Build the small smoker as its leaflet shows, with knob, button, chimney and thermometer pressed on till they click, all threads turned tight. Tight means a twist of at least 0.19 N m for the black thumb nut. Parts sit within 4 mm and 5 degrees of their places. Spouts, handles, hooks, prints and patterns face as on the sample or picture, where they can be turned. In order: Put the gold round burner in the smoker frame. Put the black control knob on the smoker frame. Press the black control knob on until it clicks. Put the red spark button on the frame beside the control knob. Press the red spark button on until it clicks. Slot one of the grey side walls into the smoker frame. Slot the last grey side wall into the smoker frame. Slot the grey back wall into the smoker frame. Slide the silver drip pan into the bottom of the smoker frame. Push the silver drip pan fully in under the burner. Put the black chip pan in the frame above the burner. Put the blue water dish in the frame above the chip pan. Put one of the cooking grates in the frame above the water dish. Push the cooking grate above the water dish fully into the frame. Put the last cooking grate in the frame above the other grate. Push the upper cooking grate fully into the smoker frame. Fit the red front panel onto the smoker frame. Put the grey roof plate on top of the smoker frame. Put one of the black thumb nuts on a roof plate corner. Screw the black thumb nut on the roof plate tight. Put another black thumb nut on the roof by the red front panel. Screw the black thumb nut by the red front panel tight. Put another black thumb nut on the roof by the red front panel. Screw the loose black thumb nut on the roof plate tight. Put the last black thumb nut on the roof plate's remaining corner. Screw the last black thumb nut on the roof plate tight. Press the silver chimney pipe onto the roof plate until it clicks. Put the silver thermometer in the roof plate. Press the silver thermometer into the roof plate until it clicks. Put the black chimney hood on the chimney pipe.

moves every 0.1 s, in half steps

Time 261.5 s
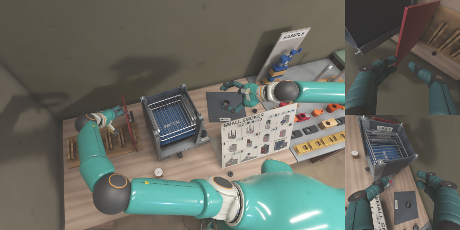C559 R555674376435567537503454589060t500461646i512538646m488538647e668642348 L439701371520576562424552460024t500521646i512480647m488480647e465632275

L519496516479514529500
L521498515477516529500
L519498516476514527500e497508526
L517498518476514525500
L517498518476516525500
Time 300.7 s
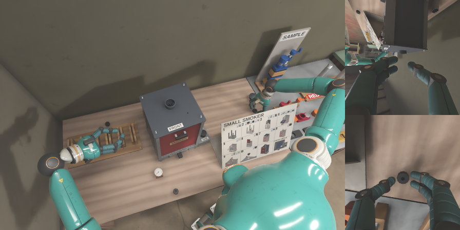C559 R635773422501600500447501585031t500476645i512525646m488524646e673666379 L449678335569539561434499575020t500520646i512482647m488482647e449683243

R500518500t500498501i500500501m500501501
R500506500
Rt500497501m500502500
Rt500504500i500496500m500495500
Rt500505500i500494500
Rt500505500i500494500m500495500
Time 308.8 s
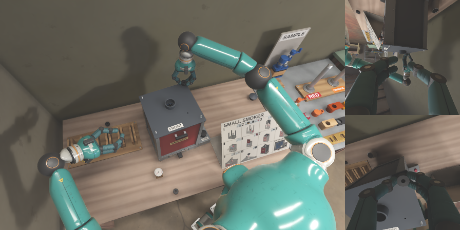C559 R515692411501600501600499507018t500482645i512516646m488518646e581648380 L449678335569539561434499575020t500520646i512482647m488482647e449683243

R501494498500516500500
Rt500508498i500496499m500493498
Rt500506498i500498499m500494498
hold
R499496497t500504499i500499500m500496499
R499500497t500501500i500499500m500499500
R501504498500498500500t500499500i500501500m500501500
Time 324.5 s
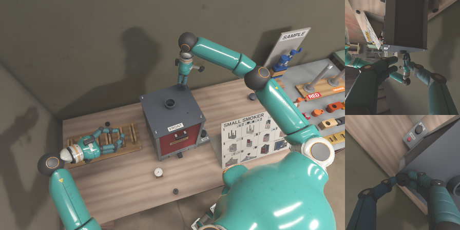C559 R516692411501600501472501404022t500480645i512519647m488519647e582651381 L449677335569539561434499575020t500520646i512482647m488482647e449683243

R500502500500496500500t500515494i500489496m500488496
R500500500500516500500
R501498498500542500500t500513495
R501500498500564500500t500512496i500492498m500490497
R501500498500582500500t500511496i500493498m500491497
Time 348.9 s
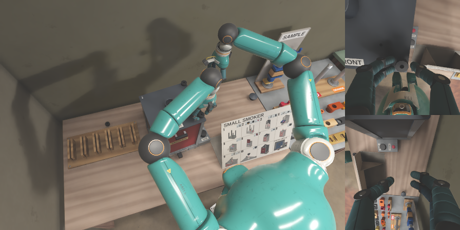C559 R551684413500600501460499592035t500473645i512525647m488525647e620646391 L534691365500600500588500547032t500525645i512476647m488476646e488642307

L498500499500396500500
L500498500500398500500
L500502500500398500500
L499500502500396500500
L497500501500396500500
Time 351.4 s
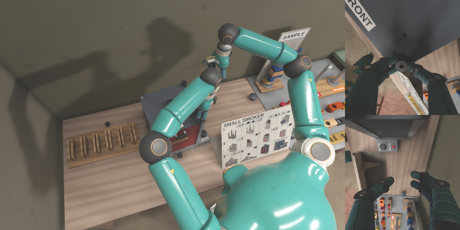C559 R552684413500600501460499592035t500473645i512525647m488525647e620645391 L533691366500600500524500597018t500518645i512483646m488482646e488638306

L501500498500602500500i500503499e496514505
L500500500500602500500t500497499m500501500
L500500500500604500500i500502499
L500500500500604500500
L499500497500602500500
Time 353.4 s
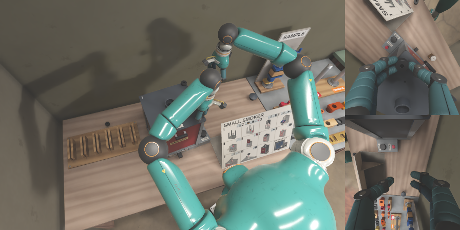C559 R551684412500600501460499592035t500473645i512525647m488525647e620646391 L533691365500600501454501411021t500520645i512482646m488482646e486652309

Lt500504500i500496500m500495500
Li500496500
L500500500498498499500
L500500500498490499500t500501500i500498500
L500500500500478500500t500501500m500499500
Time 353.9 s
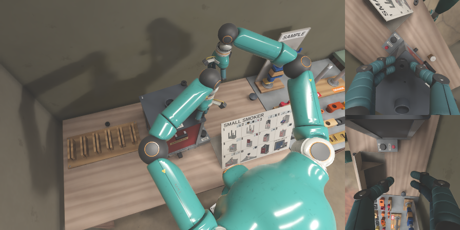C559 R551684412500600501460499592035t500473645i512525647m488525647e620646391 L533691365501600500456500410030t500524645i512477646m488477646e486652309

L500500500502458501500
L500500500500438500500e499482493
L502500501500418500500e502464490
L502498501500404500500
L501500498500398500500
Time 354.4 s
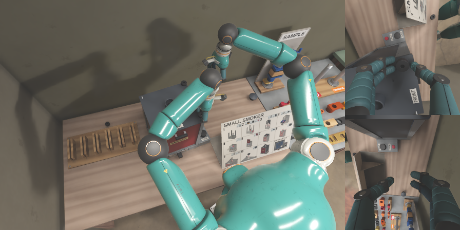C559 R551684412501600501460499592035t500473645i512525647m488525647e620646391 L533691365500600500517500401031t500525645i512476646m488476646e486647308

L500500500500398500500e503480493
L500500500500398500500
L502498501500396500500
L502502501500396500500
L501500503500398500500
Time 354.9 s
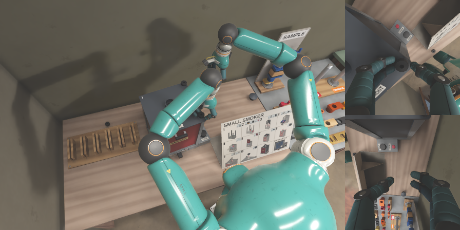C559 R551684412501600501460499592035t500473645i512525647m488525647e620645391 L534691365500600500585500448031t500525645i512476646m488476646e487642307

L499500502500398500500
L500500500502396501500e502478490
L500500500502396501500
L500500500500398500500
L499498502501398498500
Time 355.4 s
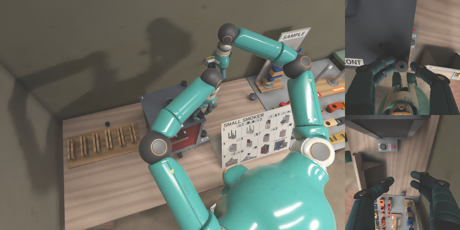C559 R551684412500600501460499592035t500473645i512525647m488525647e620646391 L534691365500600500588500548031t500525645i512476646m488476646e489637305

L499500502501398498500
L500500500500396500500
L498500499500396500500
L497500501500398500500
L497500501500398500500
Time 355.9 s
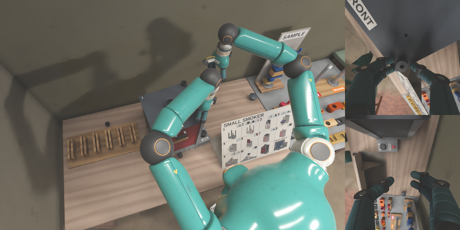C559 R551684413500600501460499592035t500473645i512525647m488525647e620646391 L533691365500600500513500599031t500525645i512476646m488476646e490633304

L500500500500396500500
L500500500500398500500
L500500500500398500500
L498498499500400500500t500496500i500504500m500503500
L498500499500410500500i500505500m500504500
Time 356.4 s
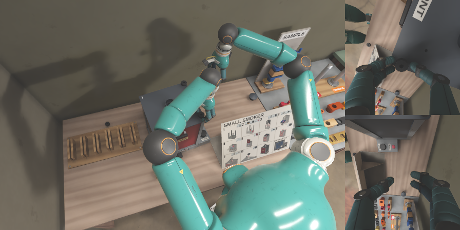C559 R551684413501600501460499592035t500473645i512525647m488525647e620646391 L533691365500600500427500568030t500524645i512477646m488477646e493628302

L499500497500424500500t500495500
L500500500500448500500i500504500m500504500e512484494
L500498500500470500500t500497499i500502499m500502500
L500500500500494500500t500489496i500509497m500508498
L500500500500516500500t500488496i500510497m500509498
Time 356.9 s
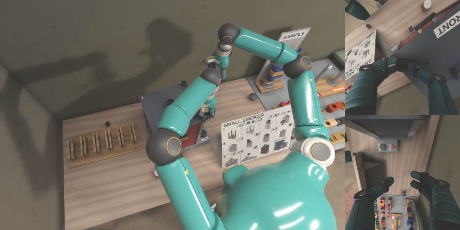C559 R551684412500600501460499592035t500473645i512525647m488525647e620645391 L533691365500600500406500534019t500518645i512482646m488482646e495625301

L502500501500542500500m500508497
L502500501500564500500
L502500501500584500500t500491497i500507498m500506498
L502500501500596500500t500492497i500506498m500505498
L502500501500602500500t500493498m500504499
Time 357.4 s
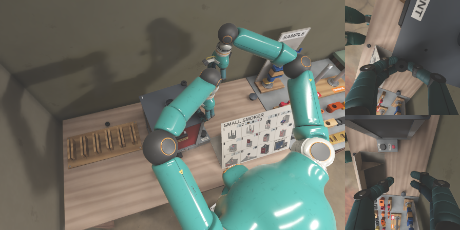C559 R551684412501600501460499592035t500473645i512525647m488525647e620645391 L533691365500600500436500577017t500518645i512483646m488483646e492629302

L502500501500602500500
L502500501500602500500t500494498i500505499m500504499
L500500500500602500500m500504499e495514506
L501500498500604500500t500495498i500504499m500503499
L501500498500604500500
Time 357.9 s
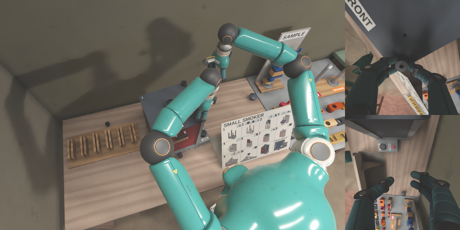C559 R551684413500600501460499592035t500473645i512525647m488525647e620645391 L533691366500600501533499594018t500518645i512483646m488482646e490634304

L501502498499604502500t500496499
L500502500499602502500
L501500498500602500500i500503499m500502500
L501500498500604500500
L498502499500604500500
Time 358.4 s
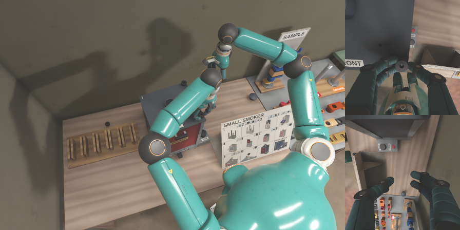C559 R551684413500600501460499592035t500473645i512525647m488525647e620645391 L534691365500600501596500528019t500518645i512483646m488482646e488640306

L498502499500602500500
L498502499500602500500t500496499
L498502499499604502500
L498502499499604502500e498510504
L498502499500602500500i500502499m500501499
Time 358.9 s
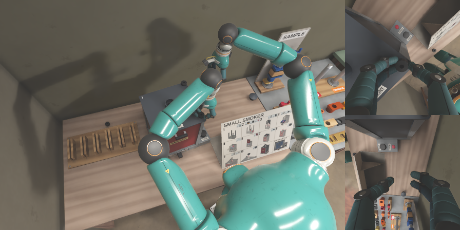C559 R551684412500600501460499592035t500473645i512525647m488525647e620646391 L534691365500600500578500438019t500519645i512483646m488483646e487645307

L498500499500602500500
L497500501500604500500t500497499
L497502501500604500500t500495498i500503499m500502499
L497502501500600500500t500494498i500504499m500503499
L499500502499590502500t500493497i500505498m500504499
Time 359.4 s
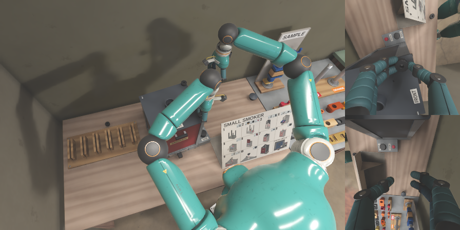C559 R551684412500600501460499592035t500473645i512525647m488525647e620646391 L533691365501600501496501400018t500518645i512483646m488483646e486649308

L499500502499574502500t500494498i500504499m500503499
L499500502500552500500t500498500i500501500m500501500
L499500502501532498500t500501500i500499500m500499500
L499500502500516500500t500502500i500498500m500497500
Lt500503500i500496500m500496500
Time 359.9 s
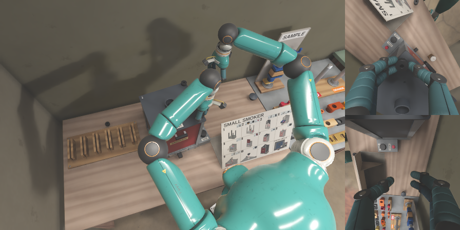C559 R551684412500600501460499592035t500473645i512525647m488525647e620646391 L533691365500600500454500411021t500520645i512482646m488482646e486651309

L500500500t500504500i500495500m500495500
Lm500498500
Lt500503500m500498500
hold
L500500500500490500500i500499500
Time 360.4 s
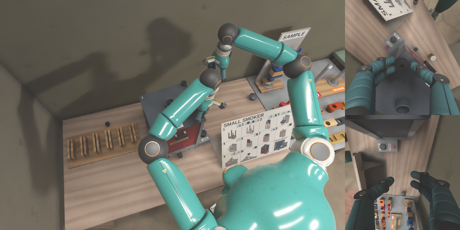C559 R551684412500600501460499592035t500473645i512525647m488525647e620646391 L533691365500600500455500411030t500525645i512477646m488477646e486650309

L500500500500478500500m500499500
L500500500500458500500
L500500500500438500500e499486493
L502500501500418500500
L502500501500404500500
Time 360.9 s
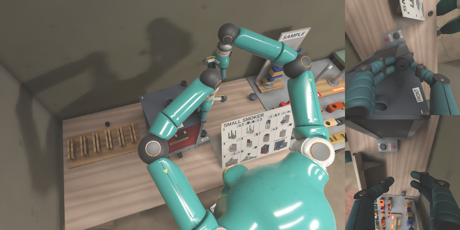C559 R551683412500600501460499592035t500473645i512525647m488525647e620645391 L533691365500600500507500400031t500525645i512476646m488476646e486648308

L503502499501398498500
L500500500503398499500
L500500500500398500500
L502500501500396500500
L502500501500396500500e504480495
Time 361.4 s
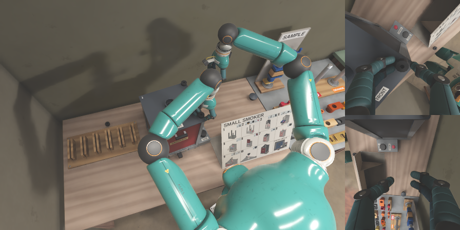C559 R551684412500600501460499592035t500473645i512525647m488525647e620646391 L533692365500600500585500448031t500525645i512476646m488476646e486645307

L502498501500396500500
L499500502500396500500
L499498502500398500500
L499500502500398500500
L500500500500398500500
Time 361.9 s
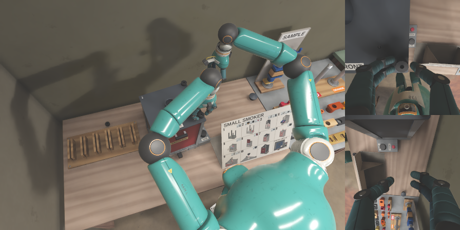C559 R551684413500600501460499592035t500473645i512525647m488525647e620646391 L533691365500600500592500539031t500525645i512476646m488476646e488640306

L500500500500396500500e508476493
L499500502500396500500
L499500502502398501500
L498502499500398500500
L498498499500398500500
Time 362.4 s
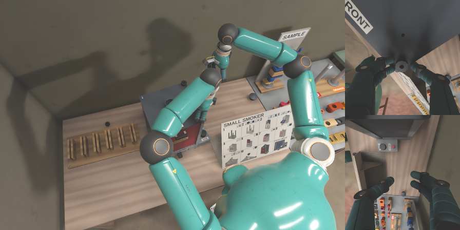C559 R551684413501600501460499592035t500473645i512525647m488525647e620646391 L533691365500600500522500598031t500525645i512476646m488476646e489635304

L500500500500396500500
L500500500500396500500
L500500500500398500500e511474490
L498500499500398500500
L498500499500400500500t500496500i500504500m500503500
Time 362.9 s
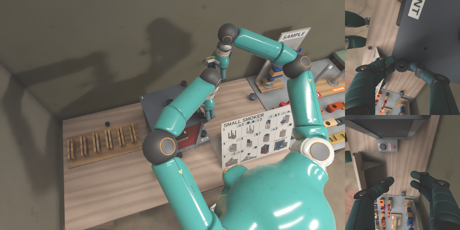C559 R551684413501600501460499592035t500473645i512525647m488525647e620646391 L533692365500600500434500575031t500525645i512476646m488476646e492629303

L498498499500410500500t500495500
L500500500500424500500t500495500i500504500m500504500
L500500500500448500500t500497500i500504500m500504500
L500500500500470500500t500499500i500501500m500499500
L500500500500494500500t500493498i500504499m500503499
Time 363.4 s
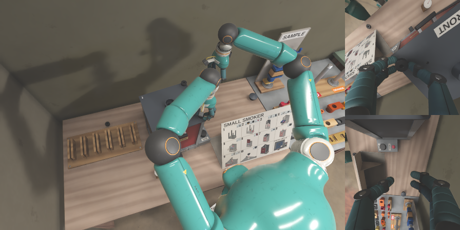C559 R551684413500600501460499592035t500473645i512525647m488525647e620646391 L533692365500600500406500533022t500520645i512481646m488480646e494626301

L500500500500516500500t500489496i500508497m500507498
L500500500500542500500t500492497i500506498m500505499
L502500501500564500500t500492497i500507498m500505499
L502500501500582500500t500492497m500505499
L502500501500596500500t500491497i500508498m500506499e491516505
